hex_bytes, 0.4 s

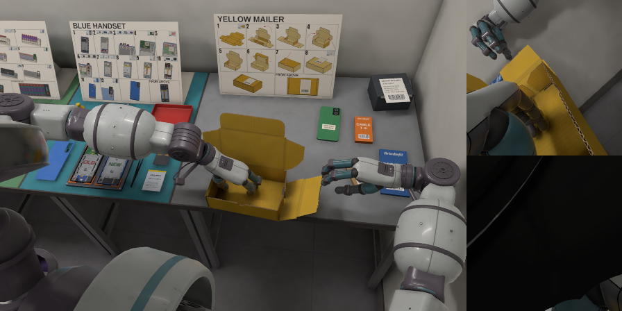R 189 873 543, -69 69 20, -67 -72 19, 36, tips 21 29 153, 30 86 155, 6 86 154. L -84 962 606, 6 98 17, -97 2 24, 58, tips 21 -19 153, 30 -97 154, 6 -98 155. Base. Camera 986, -8 79 60, 99 10 0

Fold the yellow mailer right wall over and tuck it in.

82C76984777F6CA917C627FD8358028007B98007FF7C98018008008008008008007307F580C7F7800800800800800800800800800
